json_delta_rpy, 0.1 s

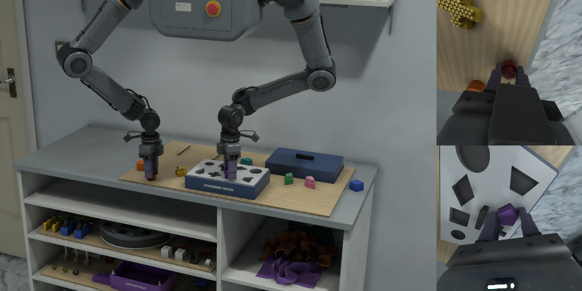R 137 -27 78, 0 0 -100, -79 -61 0, 44. L 119 279 35, 0 0 -100, -100 0 0, 32. Base. Camera -1766 -760 928, 87 36 -34, 38 -92 1

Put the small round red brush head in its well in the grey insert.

{"right": {"grip": 0.59}, "left": {"grip": 0.00}}
